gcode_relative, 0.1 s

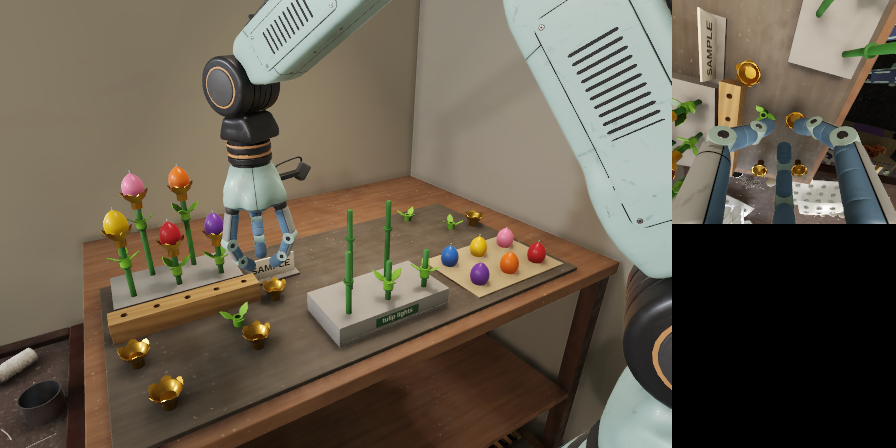R 475 35 144, 0 -1 -100, -79 62 -1, 26, tips 0 -21 147, 18 11 146, -18 11 147. Base. Camera 31 407 452, 57 -71 -41, -79 -62 -2

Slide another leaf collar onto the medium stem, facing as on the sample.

G91 G1 X8.5 Y3.8 Z-6.5 A0.2 B0.1 C4.0 S25.5
